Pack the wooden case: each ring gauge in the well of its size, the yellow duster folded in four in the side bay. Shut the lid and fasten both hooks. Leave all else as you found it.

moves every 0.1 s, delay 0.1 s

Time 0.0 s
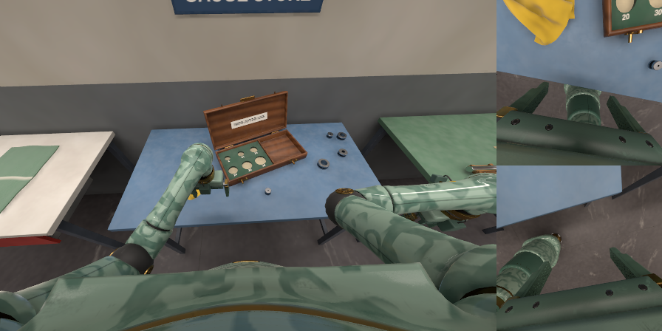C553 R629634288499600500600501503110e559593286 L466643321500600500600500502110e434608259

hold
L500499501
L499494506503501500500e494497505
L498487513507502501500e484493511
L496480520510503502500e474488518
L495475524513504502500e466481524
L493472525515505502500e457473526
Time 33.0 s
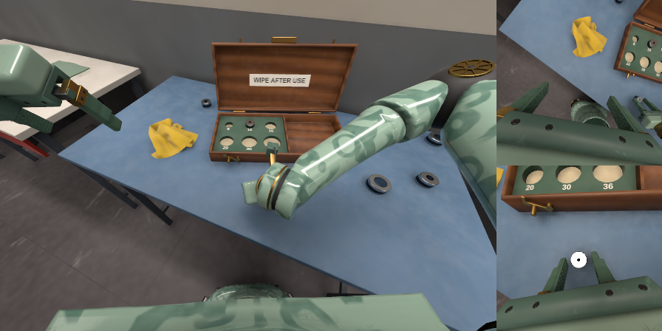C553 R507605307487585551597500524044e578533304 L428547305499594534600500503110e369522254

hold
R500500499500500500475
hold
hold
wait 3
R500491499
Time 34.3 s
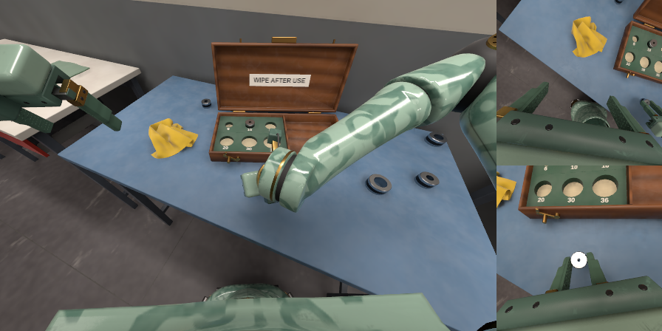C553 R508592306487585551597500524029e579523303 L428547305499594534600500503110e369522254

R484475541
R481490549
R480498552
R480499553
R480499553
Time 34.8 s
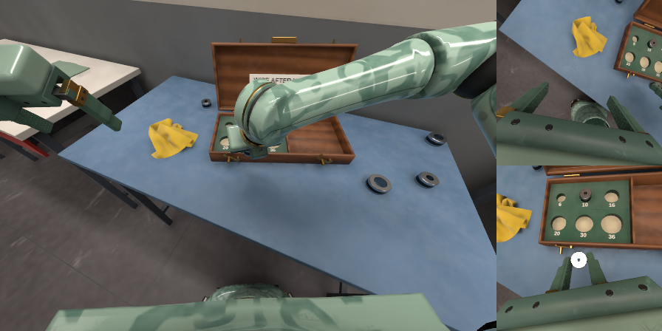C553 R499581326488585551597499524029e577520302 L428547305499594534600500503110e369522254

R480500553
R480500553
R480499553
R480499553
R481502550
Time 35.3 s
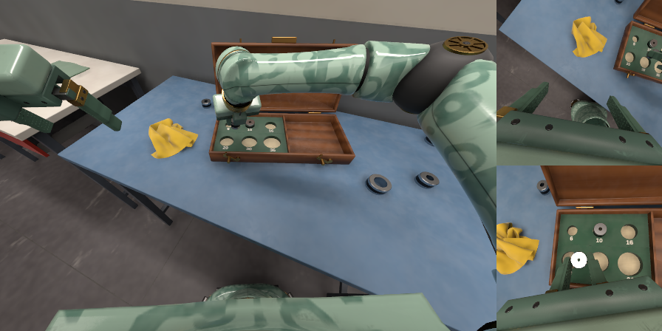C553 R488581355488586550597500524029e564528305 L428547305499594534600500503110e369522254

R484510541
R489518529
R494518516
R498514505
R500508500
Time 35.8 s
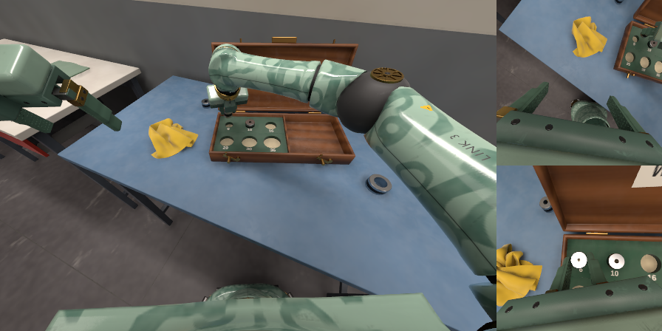C553 R481587374488585551597500524029e548537305 L428547305499594534600500503110e369522254

R500503499
hold
R500500499
hold
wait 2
R500504499
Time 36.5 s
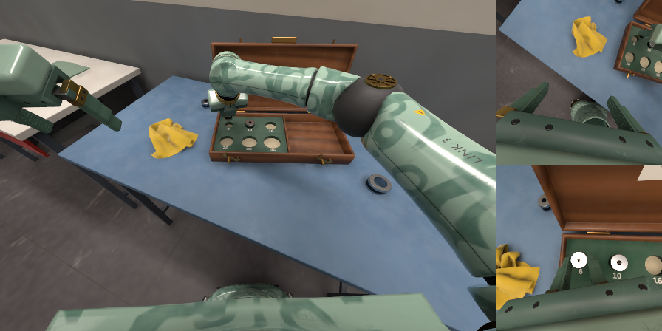C553 R481590374488585551597500524029e548538305 L428547305499594534600500503110e369522254

R500510499
R500514499
R500515499
R501513499
R501511499
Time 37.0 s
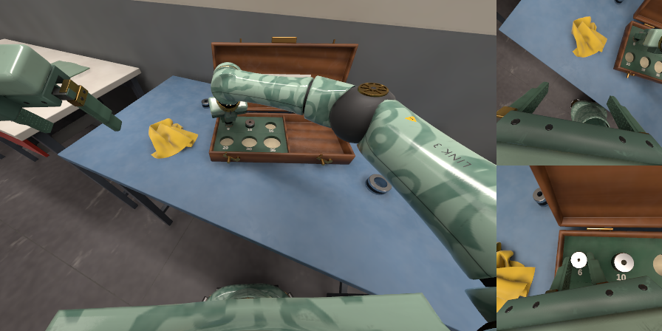C553 R481596374487585551597500524029e548541305 L428547305499594534600500503110e369522254

R501509500
R500507500
R500504499
R500501499
hold
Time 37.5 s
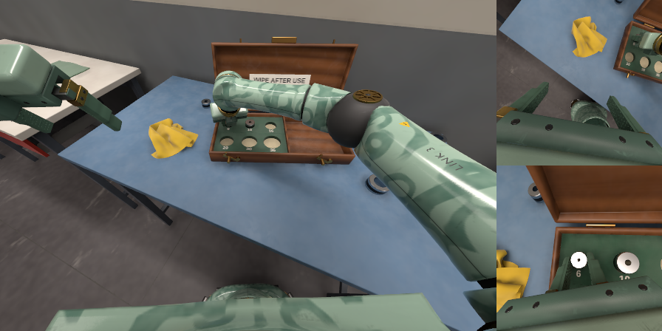C553 R481600374487585552597500524029e547544304 L428547305499594534600500503110e369522254

hold
R500501499500500500510
R500501499500500500508
hold
hold
R501496500
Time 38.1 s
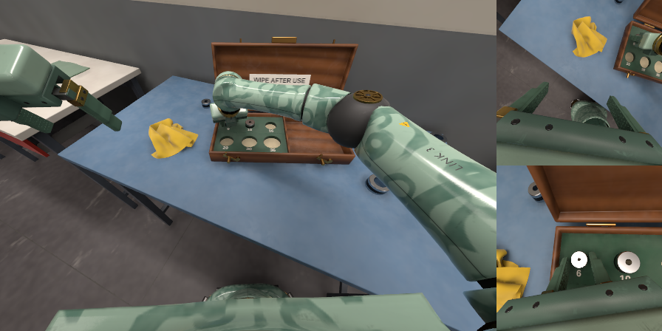C553 R481600374487585552597500524037e547544304 L428547305499594534600500503110e369522254

R501489500
R506478499
R516469496499501500500
R531472494498503500504e533479504
R545485491497504500500e544484503
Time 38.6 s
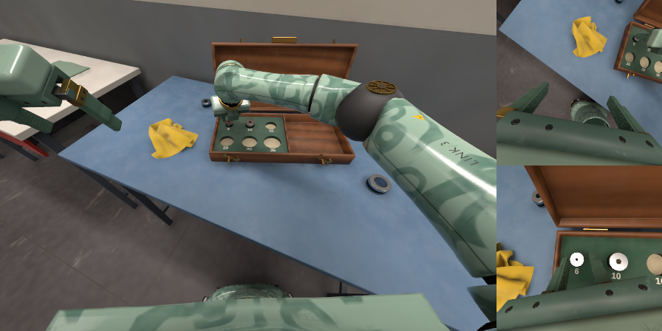C553 R484592373488585551597500523037e552540305 L428547305499594534600500503110e369522254

R554497489496504500503e552491499
R557501488496505500500
R556500489496505500500
R556500488496505500500
R556500488496505500505
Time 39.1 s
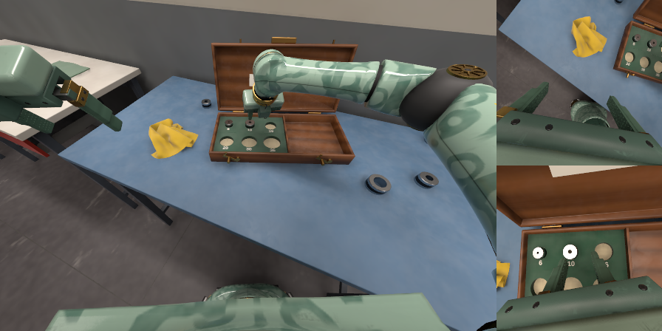C553 R510589368491587548599501516044e577535304 L428548305499594534600500503110e369522254

R556501488496505500500
R556501489496505500503
R557501489496505500500
R556500488496504500500
R556500488496504499500
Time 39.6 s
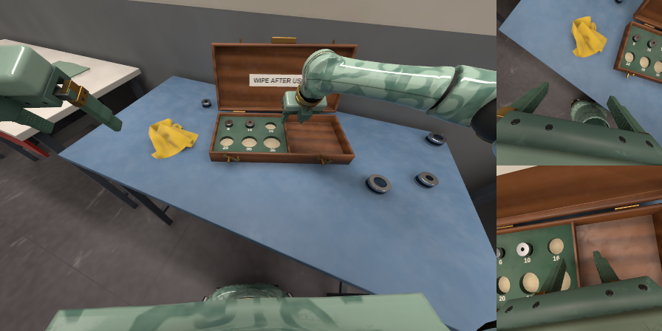C553 R540589363495590543600503507052e601534295 L428548305499594534600500503110e369522254

R556501488496505499505e533497475
R556501488497505500500e530497474
R556500488497505500503
R556499488496505500500
R556501488496505500503
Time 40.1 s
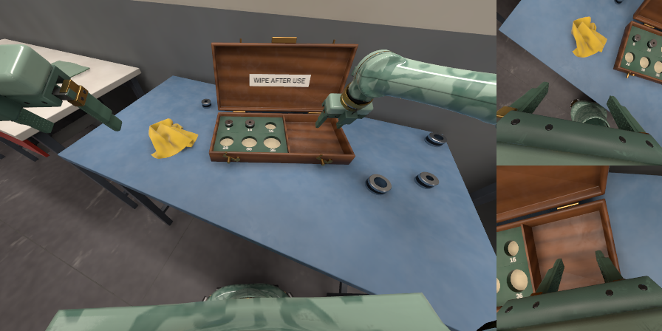C553 R569589357498592538600502499060e618534281 L428548305499594534600500503110e369522254

R556500489496505500500
R556500489497505500500
R554500488497504500500
R555500488497505499505
R556500488496505499500
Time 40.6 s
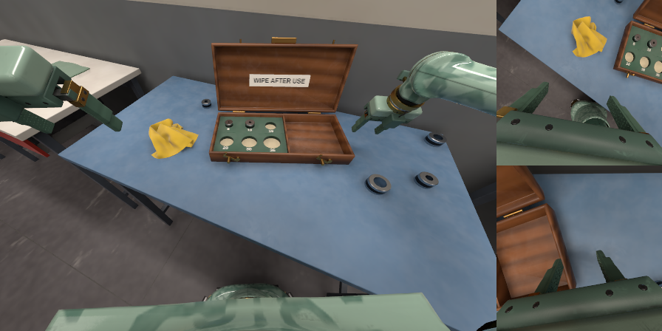C553 R598589351501595533599503490063e629535267 L428548305499594534600500503110e369522254

R556500488496505500503
R555500489497505500500
R556499489497505499500
R555499488497505499500
R555500488497505500505
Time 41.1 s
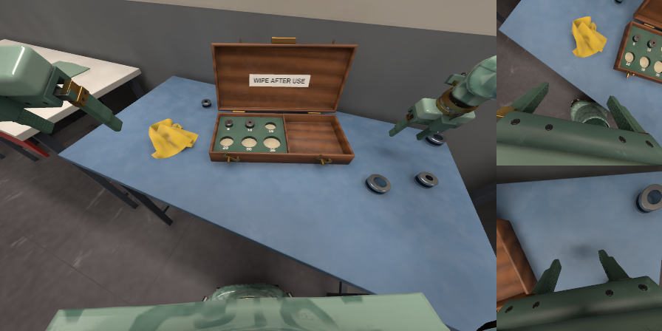C553 R627589346504596526598501482071e633536258 L428548305499594534600500503110e369522254

R555500488497505500500
R551503490497504499500
R545509493498504499500e497499508
R531513497499503499500
R518512500
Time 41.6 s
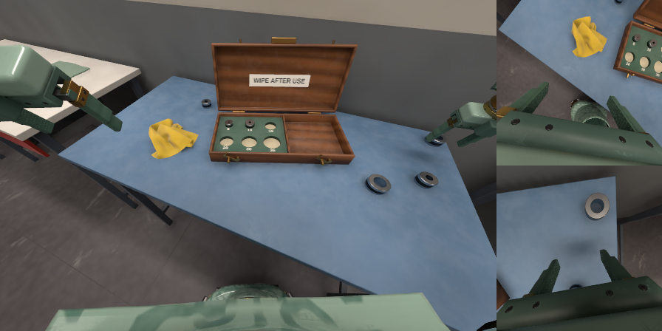C553 R655591341505598521597501474076e633536259 L428547305499594534600500503110e369522254

R506510501499500499503
R501505500500500499503
hold
R500500500
hold
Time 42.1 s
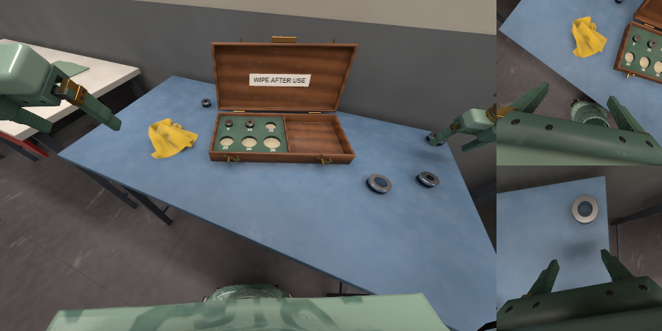C553 R659595340506598520596500473079e632537260 L428547305499594534600500503110e369522254

hold
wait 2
R500493500
R501487501501501500500
R506484508506505498500
R512485515512510495500
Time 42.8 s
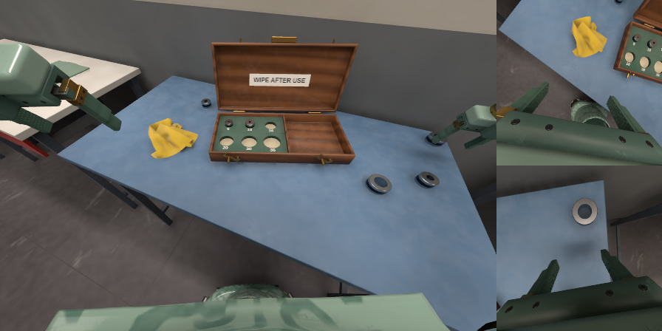C553 R660592341507597521596500471079e632536260 L428547305499594534600500503110e369522254

R516491522518514492500
R519498524520516490500
R518507523516513492500
R515513520511508495500
R510513515
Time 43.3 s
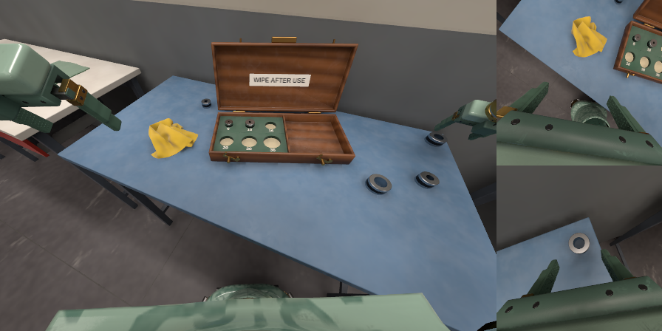C553 R668591352526586543587499450079e633537258 L428547305499594534600500503110e369522254

R506510508
R502505503
R501502501
hold
hold
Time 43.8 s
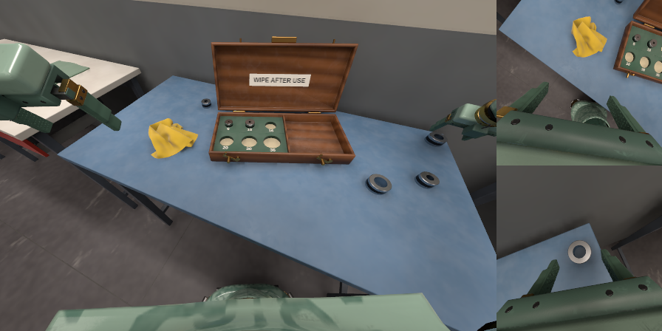C553 R671595356527585545586500449079e631539263 L428547305499594534600500503110e369522254

hold
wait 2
R501505502500500500496
R503510504500500500491
R504516507
R506519508
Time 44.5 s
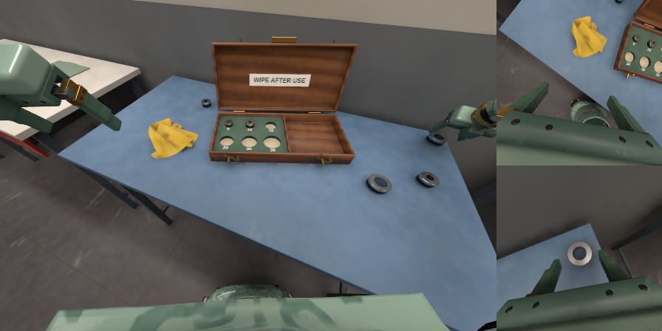C553 R671598357527585545586500449070e630540265 L428547305499594534600500503110e369522254

R505517507
R503511505
R502504503
R501501500500500500497
hold
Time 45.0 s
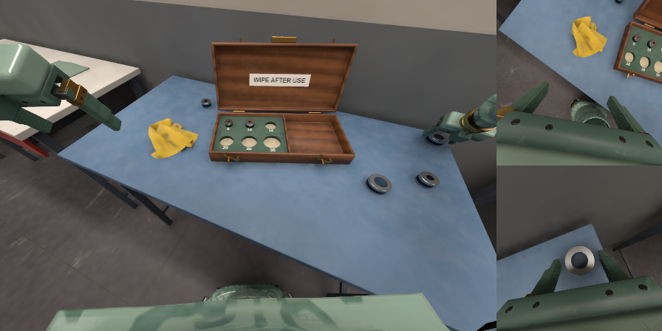C553 R673605360527585545586500449070e625545272 L428547305499594534600500503110e369522254

R500499499500500500476
hold
R500499500
hold
hold
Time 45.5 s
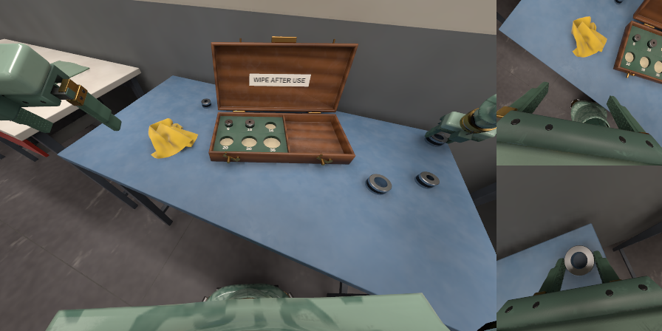C553 R673605360527585545586500449053e625545272 L428547305499594534600500503110e369522254

hold
R499491499
R498482497
R496466495
R492454494
R480452494501499500500e513478477
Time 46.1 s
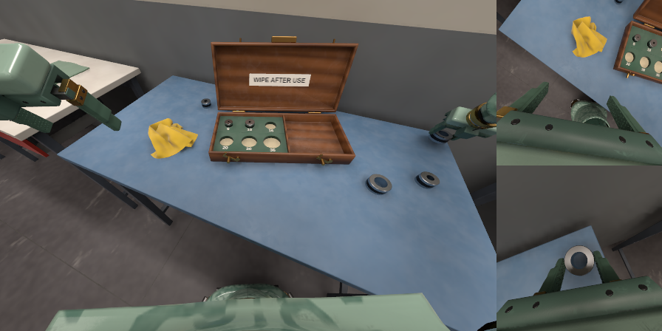C553 R672598359527585545586500449053e627541268 L428547305499594534600500503110e369522254

R466460495501497500500
R453475496500496501500
R445488497500495501500
R442496499500495501500
R441498499500494501500
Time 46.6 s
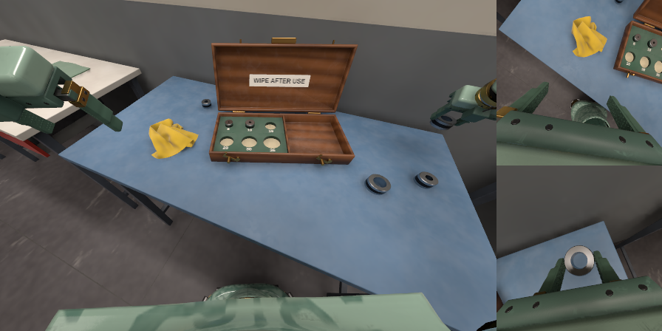C553 R654582357525585547588500453053e633535258 L428548305499594534600500503110e369522254

R441499498500494500500
R441499498500495500500
R441499498500495501500e497496508
R441499499500494501500e495494511
R440498499500494500500
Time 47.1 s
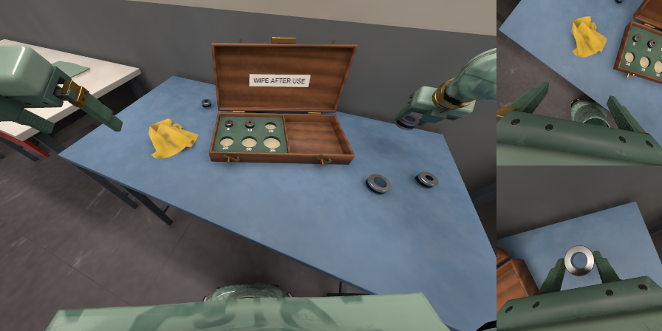C553 R624581356521585549592500461053e633534258 L428547305499594534600500503110e369522254

R442498498499495500500
R441499498500495501500
R441499498500495501500
R441499498500494500500
R442498498500494500500e482493526
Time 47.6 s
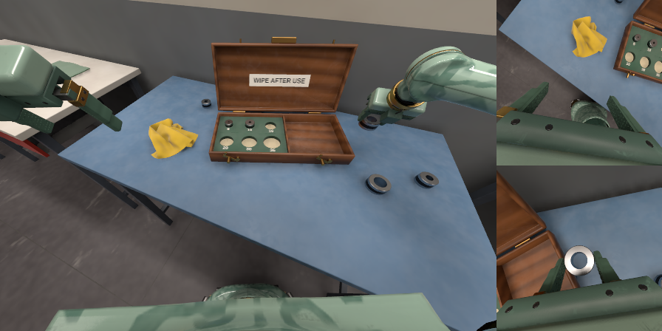C553 R594581355516585551595500470053e628533268 L428548305499594534600500503110e369522254

R443498498500495500500e479491527
R443498498500495500500
R443499497500495500500
R442499497500494501500
R443498497500495501500
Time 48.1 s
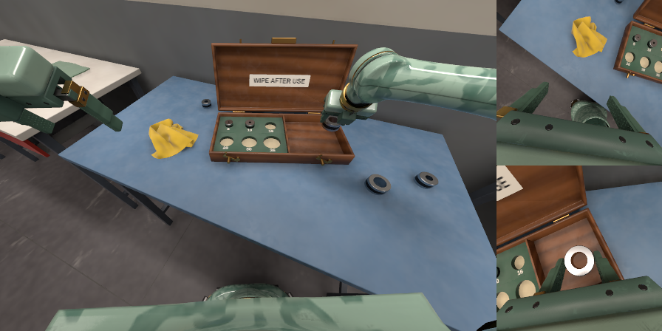C553 R563582354512585552598499479053e616530283 L428548305499594534600500503110e369522254

R444498497501495500500
R444498498501495500500
R443498498500495500500
R443498497500494500500e457494521
R442498497501494500500e457495518
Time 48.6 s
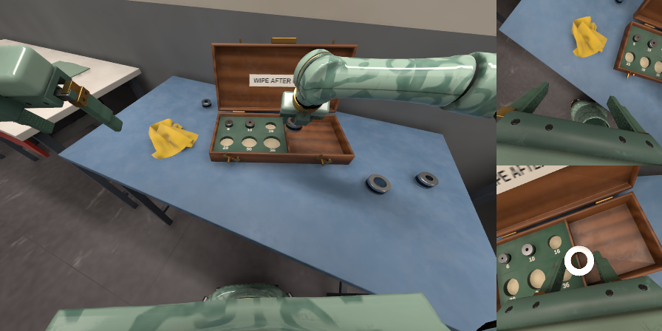C553 R533582353507585552599500488053e597528297 L428548305499594534600500503110e369522254

R443499497501495501500e456496515
R445500498500495501500e457500512
R456508498500496500500
R469516498501497500500
R484517499501498501500
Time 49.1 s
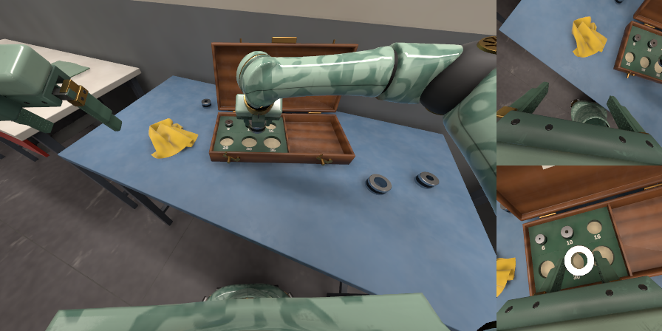C553 R505583352502585552600499497053e574527304 L428547305499594534600500503110e369522254

R495513499
R500508499
hold
hold
hold
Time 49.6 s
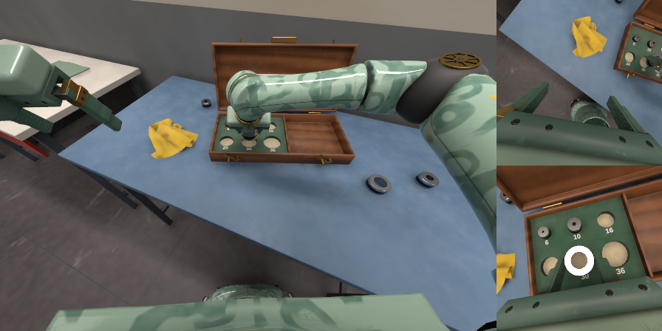C553 R500590351501585553600500498053e570532305 L428547305499594534600500503110e369522254

hold
hold
R500499499
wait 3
R500503500
R500509500
R501513500
R501514499
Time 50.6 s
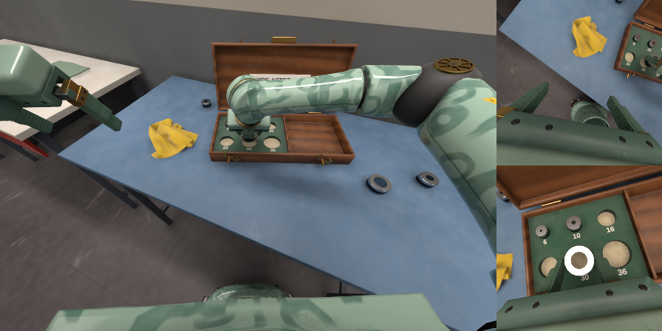C553 R500593352501585553600500498053e570533305 L428547305499594534600500503110e369522254

R500512499
R500511499
R500508499
R500507499
R500503499
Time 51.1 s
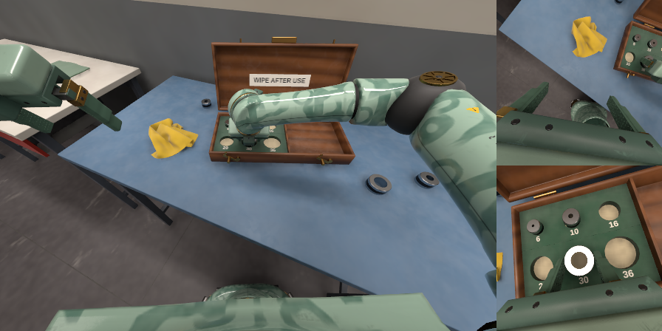C553 R500599351501585553600500498053e570537305 L428547305499594534600500503110e369522254

hold
R501500499500500500500
hold
R501501499500500500510
R500501500500500500508
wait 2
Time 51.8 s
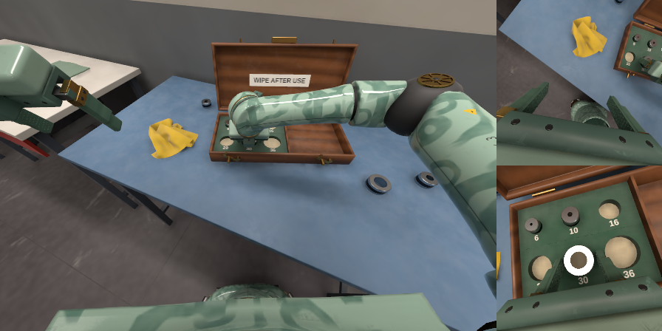C553 R500600352501585553600500498061e570538305 L428547305499594534600500503110e369522254

R500498499
R500492499
R502484499
R510474497499500500500
R521470494498500500500
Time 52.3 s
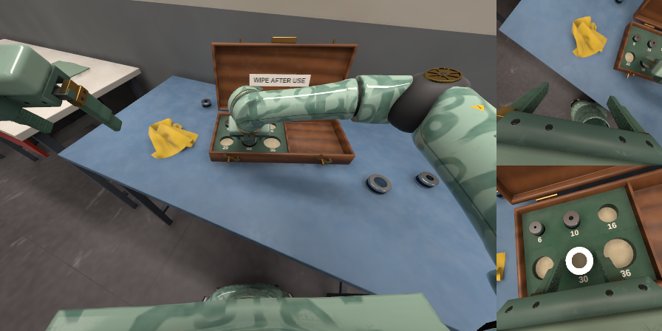C553 R501596351501585553600500498061e570536305 L428547305499594534600500503110e369522254

R535478489497500500500
R546491486496500500503
R552499484496500500500
R553501484496501500500
R553501483495501500500
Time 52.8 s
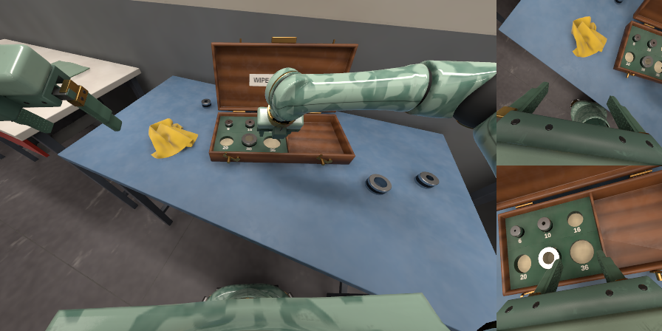C553 R522588345500587549600500499064e589530300 L428547305499594534600500503110e369522254

R553500483495500500500
R553500483496500500500
R553501484496500499500
R552501484495500499500
R553501483495501500503
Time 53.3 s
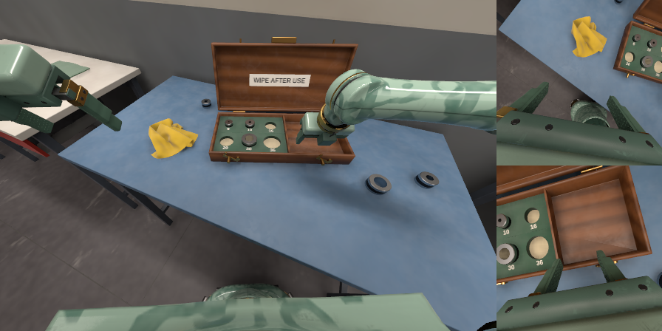C553 R550589337500591542600500499064e614531285 L428547305499594534600500503110e369522254

R553501483496501500500
R553501483496500500500
R553500483495500500500
R554500483495500500500
R553501484496500500500
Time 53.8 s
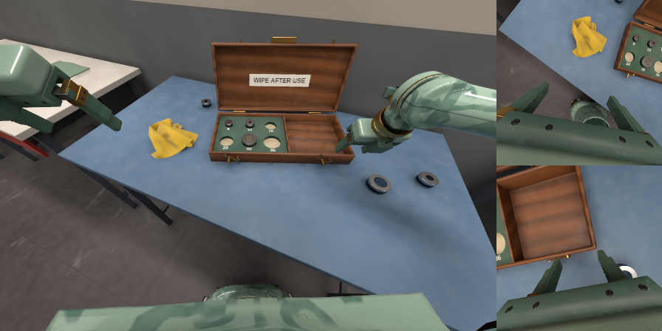C553 R577589329500594535600501498067e631534263 L428547305499594534600500503110e369522254

R552501484496501499503
R553500484496501499500
R552500484496500500500
R552500484496500500500
R553500484495500500500
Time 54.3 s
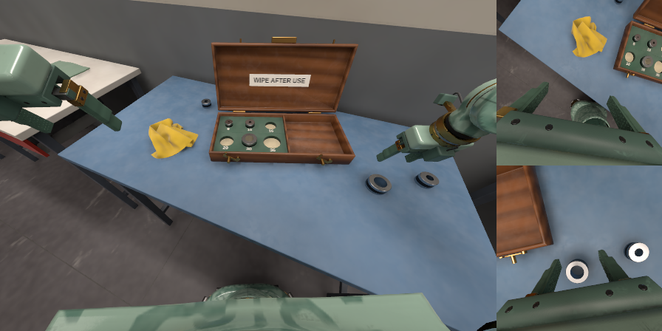C553 R605589321500596529600501498070e638536241 L428547305499594534600500503110e369522254

R551500484495501500500
R550502485496501499503
R545507487497500499500
R537512491497500500500e500505491 Le499500500
R523514496
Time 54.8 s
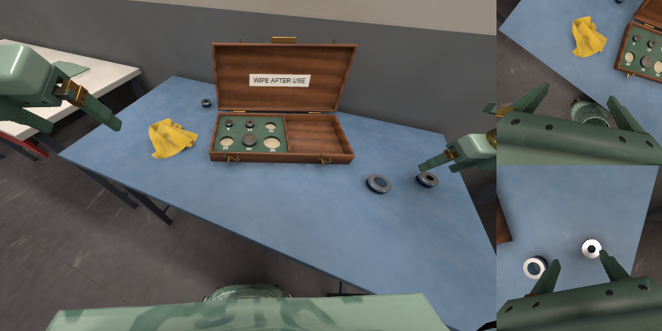C553 R631591314500598522600500498073e639537229 L428547305499594534600500503110e369522254

R510512500
R502506500
R500502500
R500501500
hold
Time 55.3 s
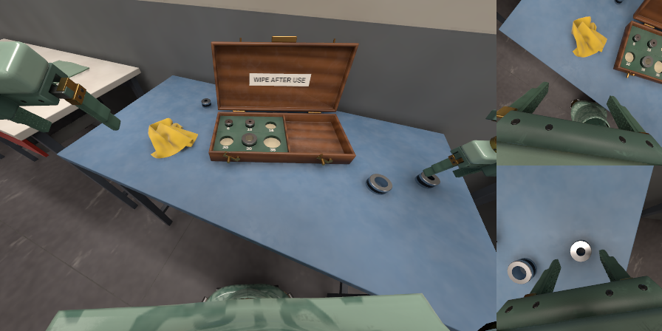C553 R635595313500598521600500498073e639537229 L428547305499594534600500503110e369521254

hold
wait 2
R500505500500500500496
R501511501500500499491
R502517503
R502519504
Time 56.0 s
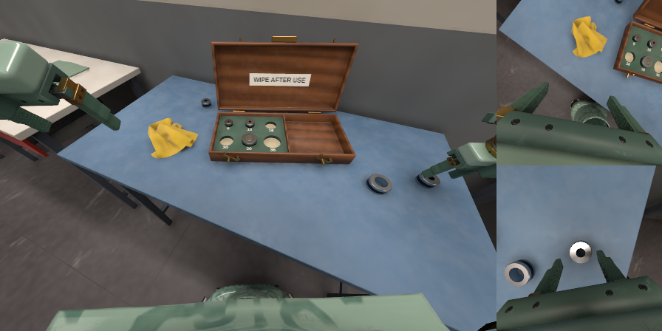C553 R635597314500598521600500498064e639537229 L428547305499594534600500503110e369521254

R502517503
R501512502
hold
R500501500500500500497
hold
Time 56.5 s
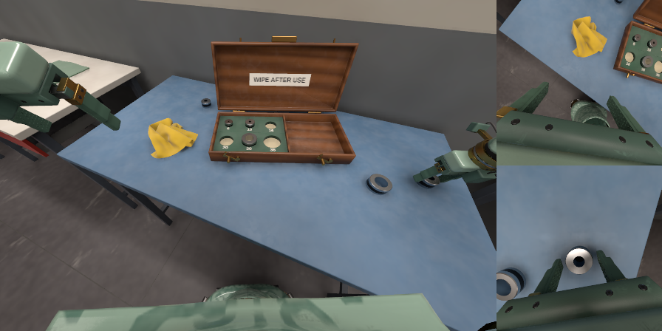C553 R636605315501598521600500498064e639538232 L428547305499594534600500503110e369521254

R500500499500500500476
hold
hold
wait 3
R500492499
R500481499
